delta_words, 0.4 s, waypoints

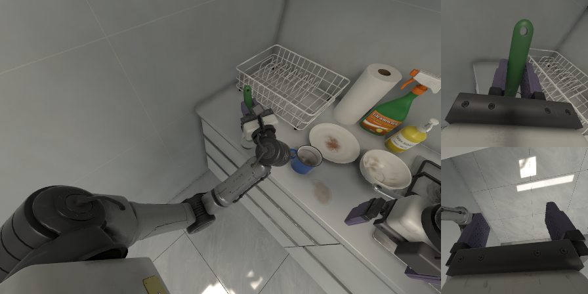R 286 335 18, 0 100 0, 67 0 -75, 94. L 90 386 391, -30 -4 95, 95 -15 29, 24. Camera 603, 0 85 53, 100 0 0

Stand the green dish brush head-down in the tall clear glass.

R right 0 L down 23 tipaway 0 close 4
